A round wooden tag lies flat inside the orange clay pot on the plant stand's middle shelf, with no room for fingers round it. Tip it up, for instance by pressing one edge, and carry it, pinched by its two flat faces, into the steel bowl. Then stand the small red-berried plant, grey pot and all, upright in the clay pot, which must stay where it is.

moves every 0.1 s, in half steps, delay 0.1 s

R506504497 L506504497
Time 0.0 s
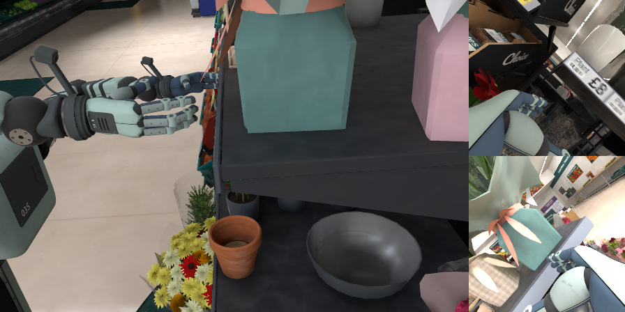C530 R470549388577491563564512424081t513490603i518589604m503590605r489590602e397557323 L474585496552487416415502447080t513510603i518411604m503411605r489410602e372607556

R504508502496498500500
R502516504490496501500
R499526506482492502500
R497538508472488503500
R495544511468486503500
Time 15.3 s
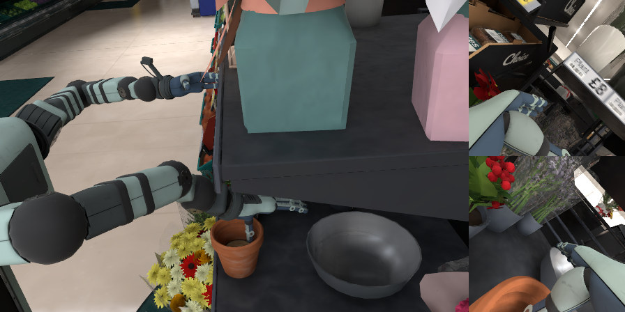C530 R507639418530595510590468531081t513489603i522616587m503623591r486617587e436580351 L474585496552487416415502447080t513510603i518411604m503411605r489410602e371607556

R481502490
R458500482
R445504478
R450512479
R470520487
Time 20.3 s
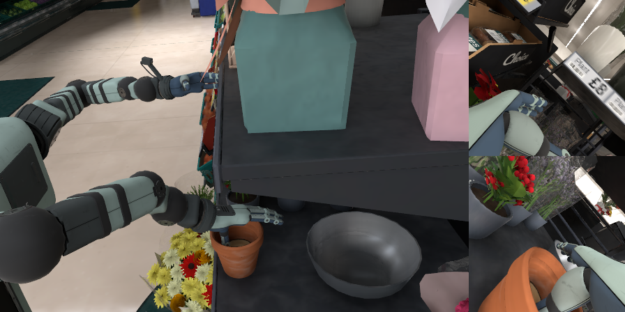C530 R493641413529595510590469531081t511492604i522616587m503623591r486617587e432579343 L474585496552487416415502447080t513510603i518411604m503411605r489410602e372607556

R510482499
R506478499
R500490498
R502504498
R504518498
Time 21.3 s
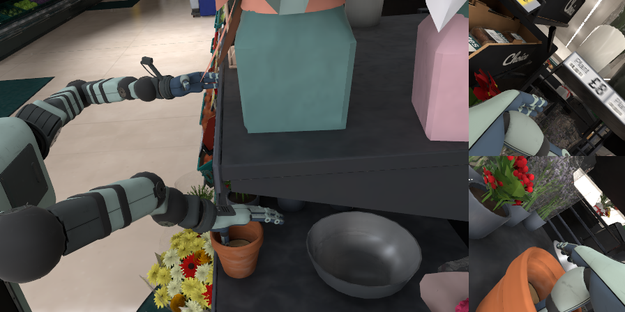C530 R494641413531595510590468531081t512490603i522616587m503623591r486617587e432579343 L474585496552487416415502447080t513510603i518411604m503411605r489410602e371607556

R508482499
R506480499
R502492498
R502504498e493498489
R502518498
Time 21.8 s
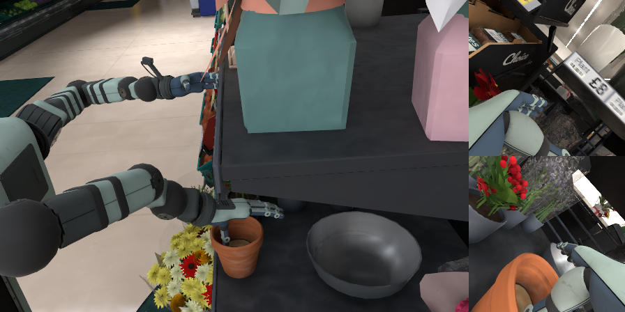C530 R494637413531595510589468531081t513490603i522616587m503623591r486617587e431577343 L474585496552487416415501447080t513510603i518411604m503411605r489410602e371607556

R504528496
R504532498
R504530498
R502524498
hold
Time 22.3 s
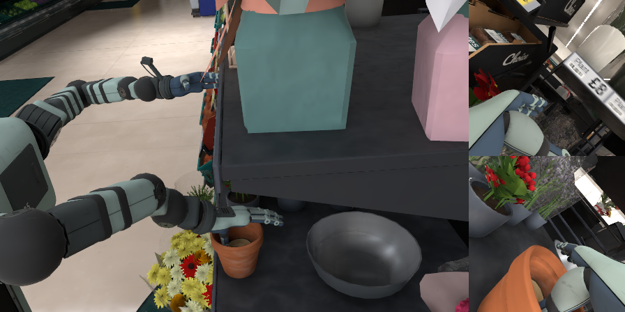C530 R494643413530595510590468531081t512489603i522616587m503623591r486617587e432580343 L474585496552487416415502447080t513510603i518411604m503411605r489410602e372607556

hold
hold
R506510499502500498500
R508514499502500496500
R510514499501500494500
R510516499
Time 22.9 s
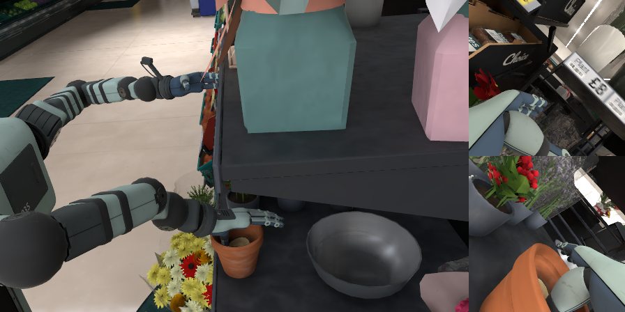C530 R494644413532594510589467531081t512488603i522616587m503623591r486617587e433581343 L474585496552487416415502447080t513510603i518411604m503411605r489410602e372607556

R512508501
R512508503502500498500
R512506503
R514504503
R514504503
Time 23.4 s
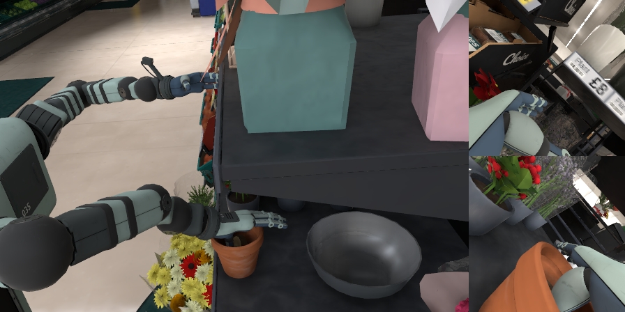C530 R496645414534593511588464530081t512489603i522616587m503623591r486617587e434583343 L474585496552487416415501447080t513510603i518411604m503411605r489410602e371607556

R514504501
hold
hold
hold
R498494496
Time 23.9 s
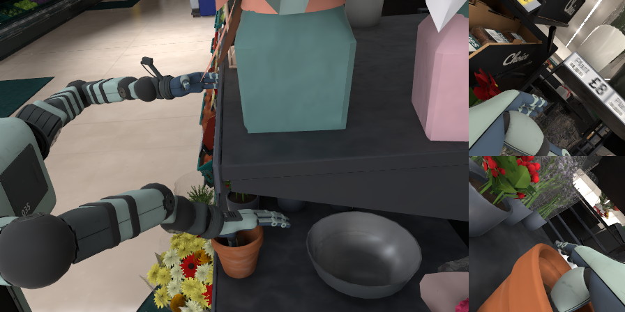C530 R498645415534593511588464530081t513487602i522616587m503623591r486617587e434583344 L474585496552487416415502447080t513510603i518411604m503411605r489410602e372607556

R491480495
R493462495
R498446496
R500436498e479458490
R502436498500502504500
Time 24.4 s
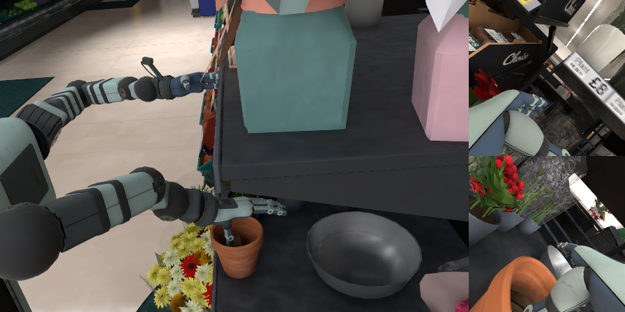C530 R496635414534593512588464531081t513489603i522616587m503623591r486617587e432578343 L474585496552487416415501447080t513510603i518411604m503411605r489410602e371607556

R498450496497506510500
R489466493494512519500
R485482494495516525500
R485492494495518525500
R489500493494514521500
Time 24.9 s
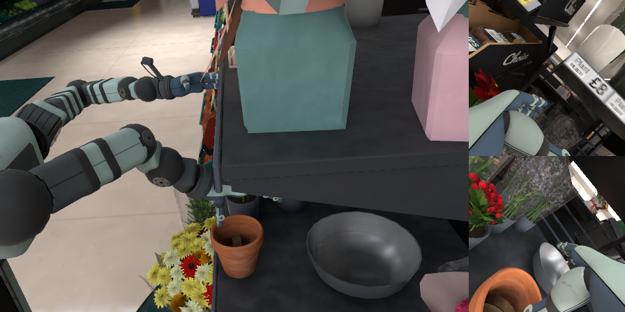C530 R492624413521598506595478523081t513489603i522616587m503623591r486617587e429568347 L474585496552487416415501447080t513510603i518411604m503411605r489410602e371607556

R493502493496510517500
R497502494497506510500
R502502498
hold
hold
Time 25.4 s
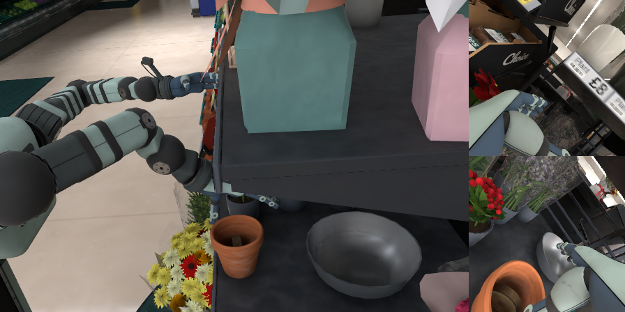C530 R490624412512599502598488517081t513489603i522616587m503623591r486617587e430565352 L474585496552487416415501447080t513510603i518411604m503411605r489410602e371607556

Ri499499501m500499501
Ri497493506m500481511r500493505
Ri494483512m500443511r502462515
Ri493477514m501420483r504427499
Ri494480511m502437462r505428468
Rm501471462r505456458
Rm501494481
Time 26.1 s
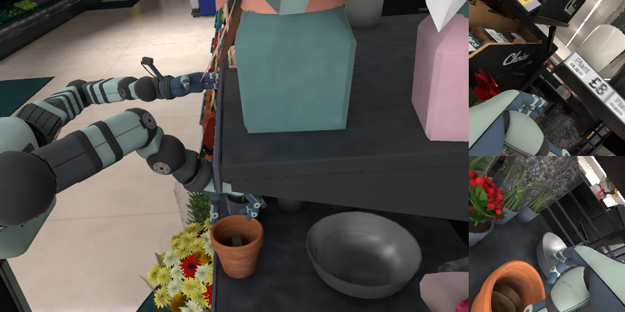C530 R490624412512599502598488517067t513489603i514594601m504543582r490546588e430565352 L474585496552487416415501447080t513510603i518411604m503411605r489410602e371607556

Rm501499493
Rr500500495
R504506500500500502500t500508501i500497501r500501496
R504510500500500504500t500511501i500494501
R502514500499500506500t500513501i500491501
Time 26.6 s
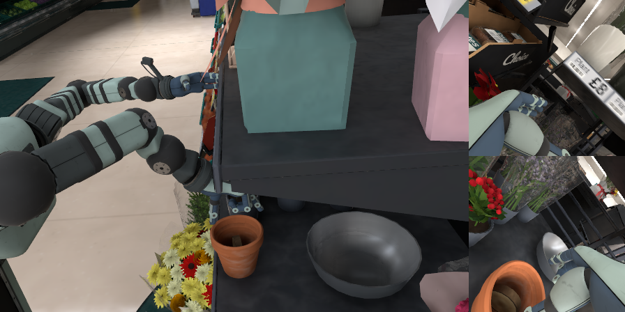C530 R490624412512599502598488517059t513491604i513588604m505537562r492533557e430565352 L474585496552487416415501447080t513510603i518411604m503411605r489410602e371607556

R502514500499498508500t500512500i500490500
R502514500499498508500t500511500i500490500
R504514500501500508500t500511500i500490500
R504516500499500508500t500511500i500489500
R504516500499498506500t500510500i500489500
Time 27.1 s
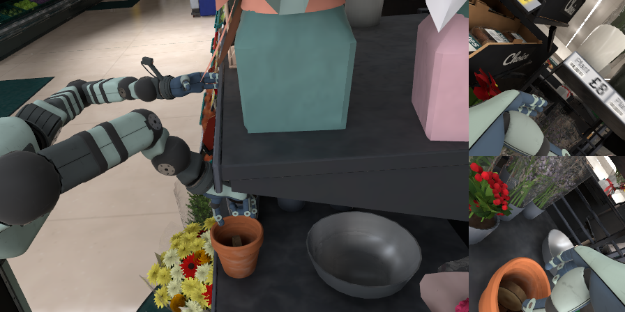C530 R489627412505600501598495518032t513510604i513573605m506537562r492534556e431566354 L474585496552487416415501447080t513510603i518411604m503411605r489410602e371607556

R504514500499498506500i500489500
R502514498501500508500t501507499i501490499m500500499r500500499
R502518498501500508500t500498500i500500501m499500500r499500500
R504520500499500506500t500499500i500500501r500499500
R504522500498500504500t500508498i500491498r500500499
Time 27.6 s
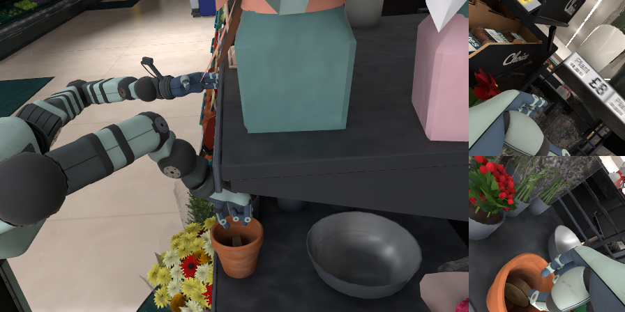C530 R489630412499600500598501519014t513521604i513559605m505537562r492534555e432567355 L474585496552487416415501447080t513510603i518411604m503411605r489410602e371607556

R504524500t502524493i503476492m500500497r500500498
R504526500t500501500i500498499m501500500r500501500
R504526498t500492502i499509502r500500501
R504528498m500500502
R504528500t499493501e499508488
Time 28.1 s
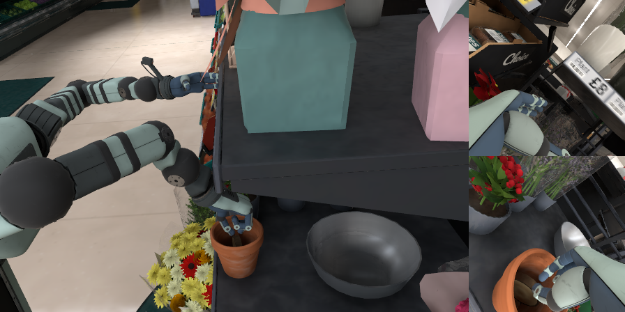C530 R489636412497600499598503519005t513527603i514552604m505537561r492534555e433569356 L474585496552487416415501447080t513510603i518411604m503411605r489410602e371607556

R504528500
R504526500
R504520498
hold
hold
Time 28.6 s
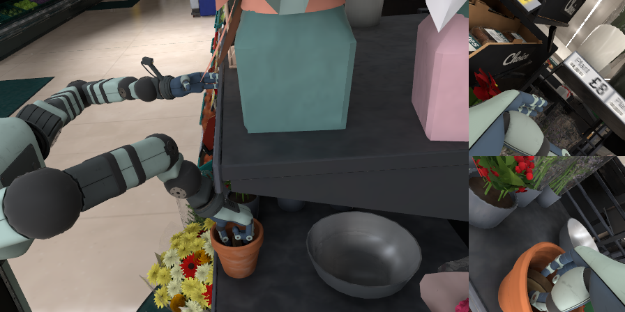C530 R489642412497600500598503519015t512520604i513558605m505537562r492534555e435573355 L474585496552487416415501447080t513510603i518411604m503411605r489410602e372607556

R504504500
hold
Rt500503500i500498500
Rt500504500i500496500
hold
Rt500504500i500496500
Ri500496500
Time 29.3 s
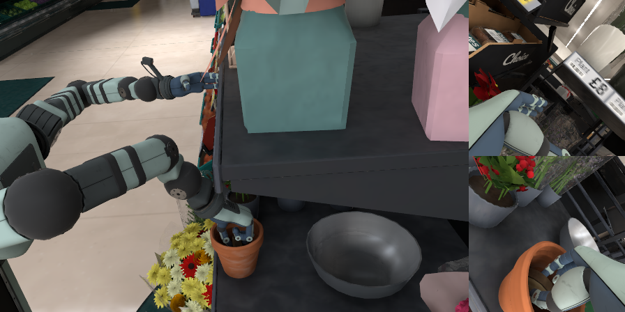C530 R489642412497600500598503519010t513523604i513555605m505537562r492534555e435573355 L474585496552487416415501447080t513510603i518411604m503411605r489410602e371607556

Rt500503500i500496500
Rt500503500i500496500
Rt500503500i500496500
Rt500504500
Rt500502499i500496499
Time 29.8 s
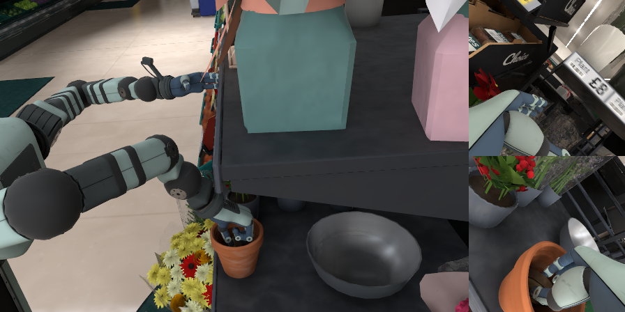C530 R489642412497600500598503519004t513527604i513550606m505537562r492534555e435573355 L474585496552487416415501447080t513510603i518411604m503411605r489410602e371607556

Rt501509497i502490496m500500498r500500498
Rt502514495i503484494m500500497
Rt502516494i503485493r500500497
Ri502485494m500500497
Ri502485494r500500498
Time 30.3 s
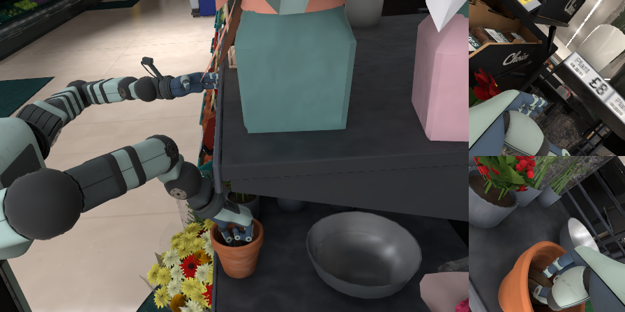C530 R489642412497600500598503519002t513528604i514548605m505537560r492534553e435573355 L474585496552487416415501447080t513510603i518411604m503411605r489410602e371607556

Rm500500497r500500498
Rr500500498
R504494500
R504478500m500500498r500500498
R502464500
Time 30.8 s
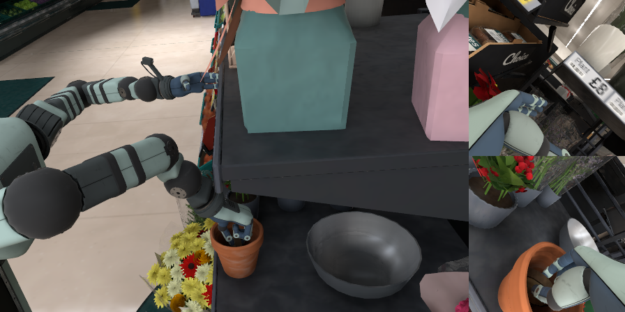C530 R489641412497600500598503519002t513529604i513549605m505537556r492534550e435573355 L474585496552487416415501447080t513510603i518411604m503411605r489410602e371607556

R502458498
R504446498502500496500m500500498r500501498
R504428498503500490500
R515424494502500484500
R541430490504502479500e478474484
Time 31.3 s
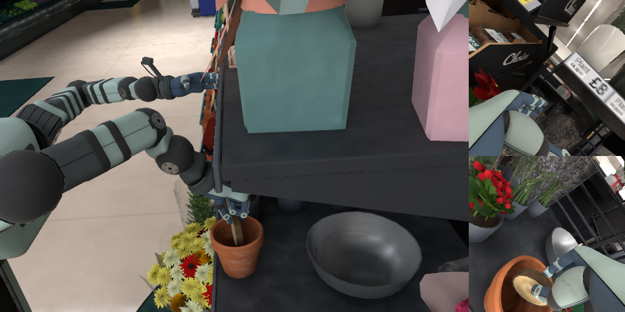C530 R489625412503600501598497519002t513529604i513549605m505537554r492535547e431566355 L474585496552487416415501447080t513510603i518411604m503411605r489410602e371607556

R571454483504502477500m500501499r500501500
R594484478504502477500
R608502475504502477500
R612506474504502477500
R610508474504502477500
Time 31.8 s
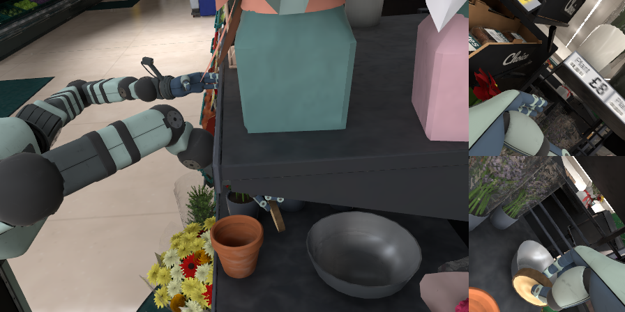C530 R511617407523597503596477517002t513529604i513549605m505538553r492536547e432567354 L474585496552487416415501447080t513510603i518411604m503411605r489410602e372607556

R608510477506500477500
R604522479504500479500
R597542484502502484500e522546516
R582562491503502488500
R564578497
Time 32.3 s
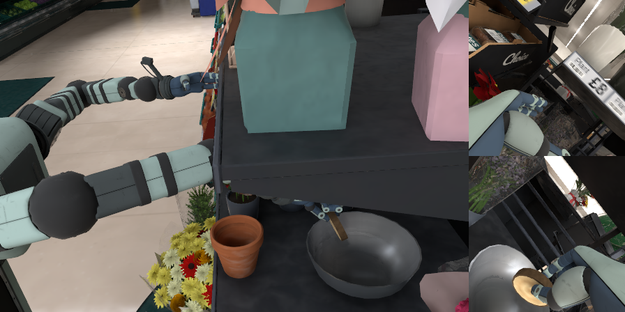C530 R537623402539592506591460514002t513529604i513549605m505538553r492536547e439578361 L474585496552487416415501447080t513510603i518411604m503411605r489410602e371607556

R549584503
R539584504502500498500
R530572503
R520556502
R514536501
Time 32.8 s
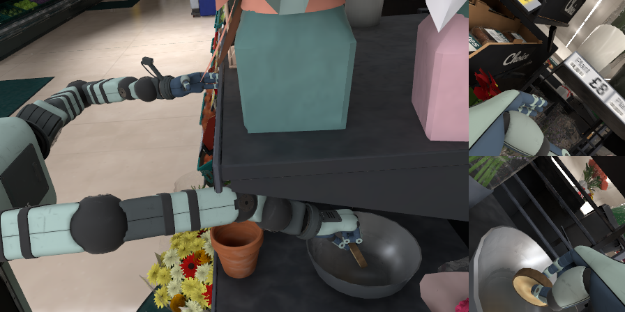C530 R547642402541591507590458514002t513529604i513549605m505538553r492536547e443595371 L474585496552487416415501447080t513510603i518411604m503411605r489410602e371607556

R512518497500500500500
hold
hold
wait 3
R508506499
hold
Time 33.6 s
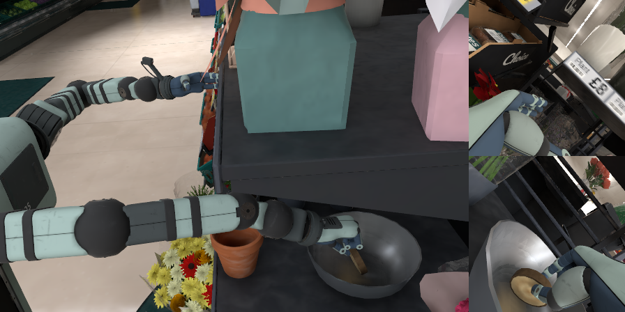C530 R547645402542591507590458514002t513529604i513549605m505538553r492536547e444598372 L474585496552487416415501447080t513510603i518411604m503411605r489410602e371607556

hold
R510504499
hold
Rt501511496i502488495
Rt500504499i501496499
R508506499t500499500i500501500
R508508499
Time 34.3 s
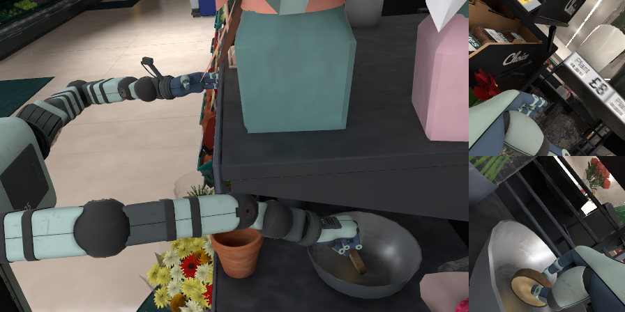C530 R547645403542591507590458514003t513528604i513549605m505538553r492536547e444598372 L474585496552487416415501447080t513510603i518411604m503411605r489410602e371607556

R508508497t500499500i500501500
R508508497
R506506497t500497500i499503500
R494496497t500492500i499508499m500499502r500499502
R483486496t500489501i499511500m500499503r500499504
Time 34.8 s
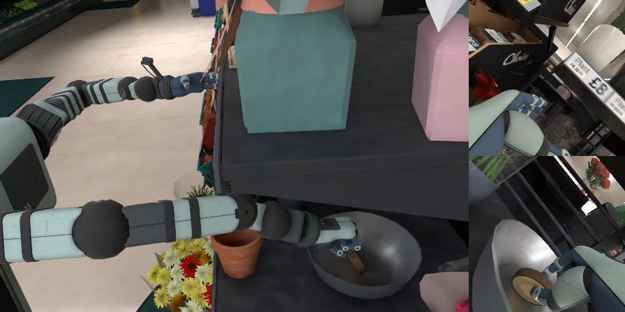C530 R546645402541591507590458514006t513526604i513552605m505538553r492536547e444597371 L474585496552487416415501447080t513510603i518411604m503411605r489410602e371607556

R475476493t500488500i500512500m500499506r500499504
R471466493t500490500i500510500m500500505r500499505
R471446493500500502500t500494500i500506500m500500505r500499504e476440442
R471428493m500500504r500499503e472434449
R471418495498498500500r500500502e467430453
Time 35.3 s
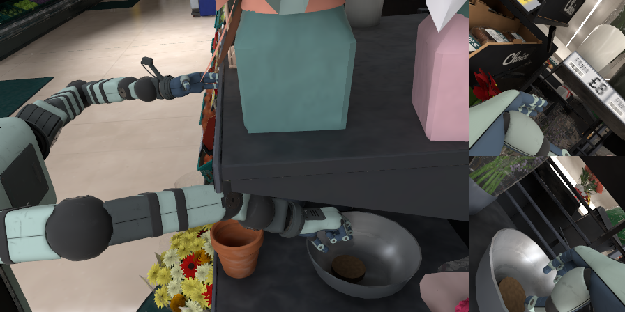C530 R538636401542591507590458514028t512512604i512567605m505537559r492534553e441587360 L474585496552487416415501447080t513510603i518411604m503411605r489410602e371607556

R466418500496496498500e465432457
R447434510491492495500
R429452517487486489500
R420474524482482484500
R417488529480480484500
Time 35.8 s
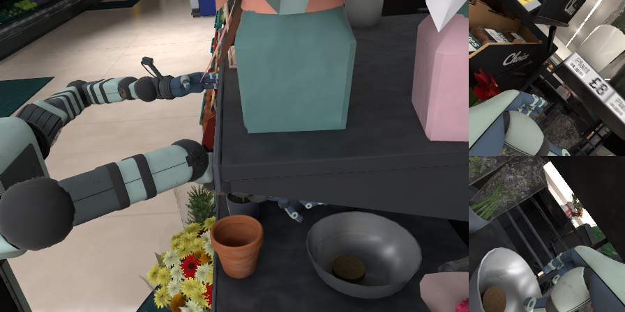C530 R524616403546589504586454522029t512511604i512568605m505537562r492534555e433573350 L474585496552487416415501447080t513510603i518411604m503411605r489410602e371607556

R417496533478478484500e462468462
R417496533478478482500e464472468
R419496531478478482500e467470475
R421498530478478484500
R425500530480478484500
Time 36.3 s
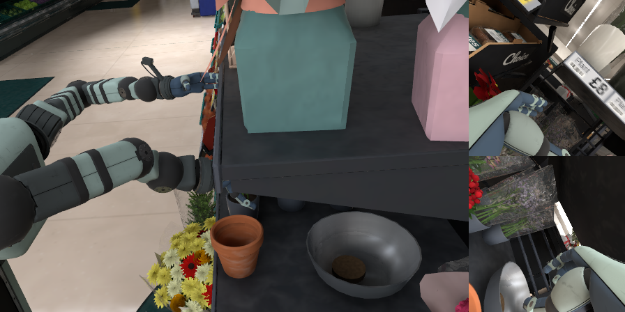C530 R501612412561579497570447548029t512511604i512568605m505537562r492534555e426566343 L474585496552487416415501447080t513510603i518411604m503411605r489410602e372607556

R429504532480478484500
R437508531478478482500
R445514530478478482500
R455518529480478484500e495488507
R461522528480478484500e501496508
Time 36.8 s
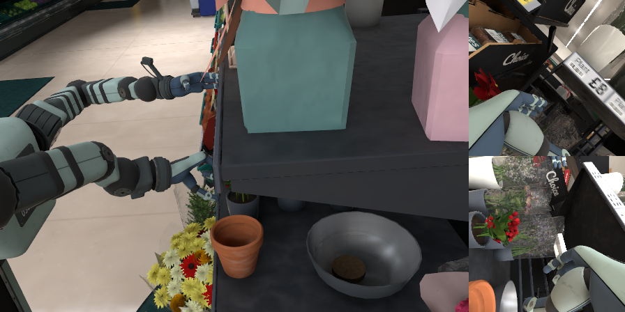C530 R481612421574567496549449571029t512511604i512568605m505537562r492534555e423562343 L474585496552487416415501447080t513510603i518411604m503411605r489410602e372607556

R467528528478478482500e507504507
R473532527478478482500
R479538528480478484500
R483538530480476482500
R489540529480476480500e525554493
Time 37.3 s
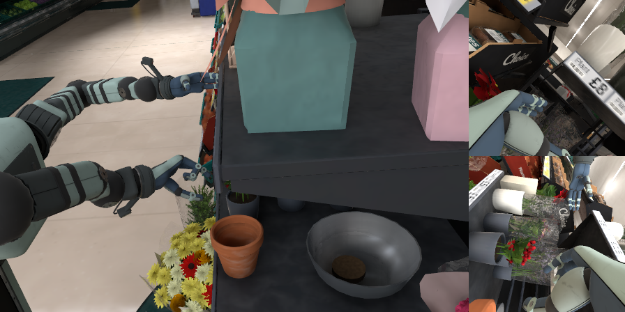C530 R472617429585553500526458587029t512511604i512568605m505537562r492534555e427567343 L474585496552487416415501447080t513510603i518411604m503411605r489410602e372607556

R497544528480478480500e528560501
R503548528478478480500e529558505
R505548530478478480500
R507546529480478480500
R507546529480478480500
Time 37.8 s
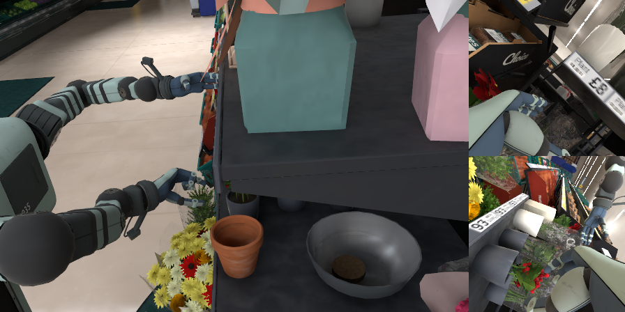C530 R470628438592539509501475597029t512511604i512568605m505537562r492534555e435583345 L474585496552487416415501447080t513510603i518411604m503411605r489410602e372607556

R507546529480478480500
R507544527480478482500
R506536521484482486500
R506528515489488491500e508494523
R503516508494494497500e504486518
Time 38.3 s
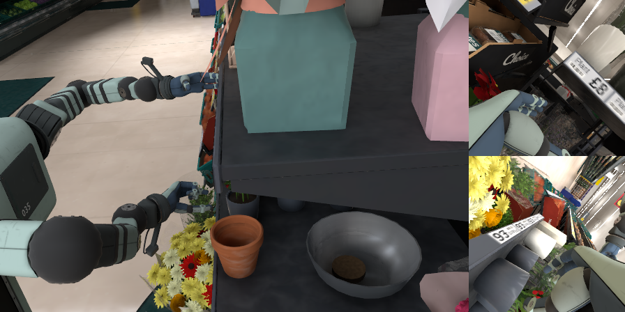C530 R471638446594526521480494598029t512511604i512568605m505537562r492534555e439590352 L474585496552487416415501447080t513510603i518411604m503411605r489410602e372607556

R504506502498498498500e501490508
hold
hold
hold
hold
Rt500499500i500502500m500500501
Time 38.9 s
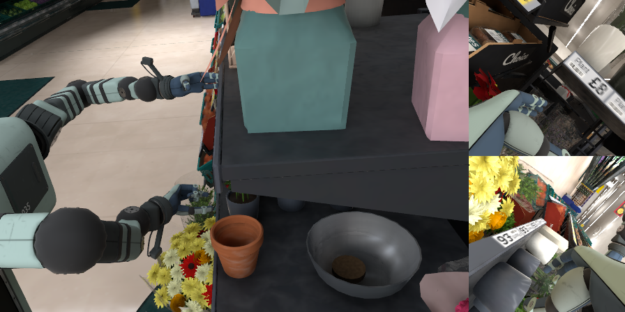C530 R471640447594524523477497597029t512511604i512568605m505537562r492534555e440589355 L474585496552487416415501447080t513510603i518411604m503411605r489410602e372607556

Rt500489500i501514498m499502510r500500505
Rt500475497i503528493m498523530r499508525
Rt500465489i504534488m498555532r497540541
Rt499470486i504529486m499567517r498564531
Rt499481487i503517490r499564509
Rt500492492
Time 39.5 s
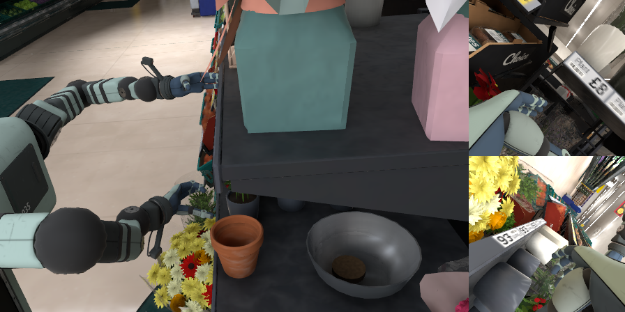C530 R471640447594524523477497597081t512477597i516603595m503584598r490567597e440589355 L474585496552487416415501447080t513510603i518411604m503411605r489410602e372607556

Rm500510495
Rm500505498r500509494
R512504503t501503503i500496503m500498503r500498503e501490508
R529508505t500507506i500492506m500492507r500493506e502480520
R543510508t500510508i500490508m500489508r500490508e503478524
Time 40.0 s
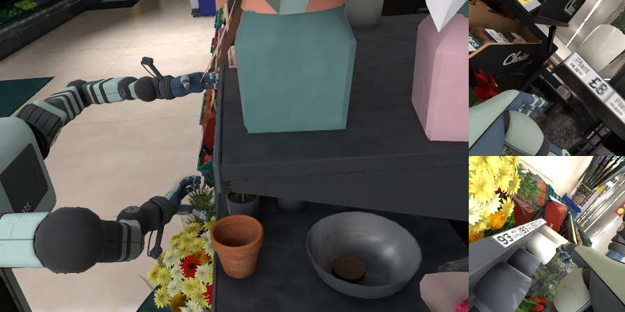C530 R472640447594524523477497597081t513470590i518610590m503609592r489608590e440588355 L474585496552487416415501447080t513510603i518411604m503411605r489410602e372607556

R553512510502500500500t500509507m500497502r500497502
R556514512t500506503i500497501m500499499r500499501
R551514511t500494495i500498501m500499501r500498501
R545510509500498500500t500495497i500497502m500496503
R537508506t500498499m500497503
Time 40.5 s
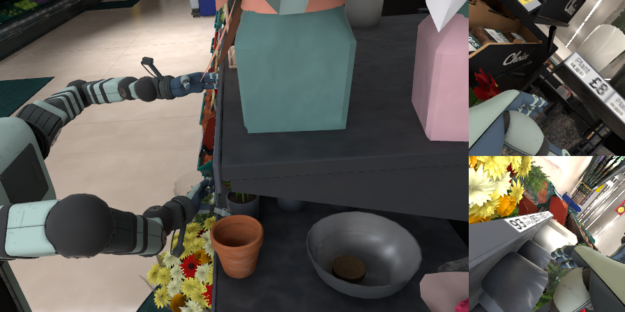C530 R485643450594524523477497597081t513479597i518600597m503601597r489600597e441588362 L474585496552487416415501447080t513510603i518411604m503411605r489410602e372607556

R531508505t500503502m500497502
R529508505t500504503
R523506504t500504503
Rt500509504i500495502m500497501
Rt501521507i500487505m500493502
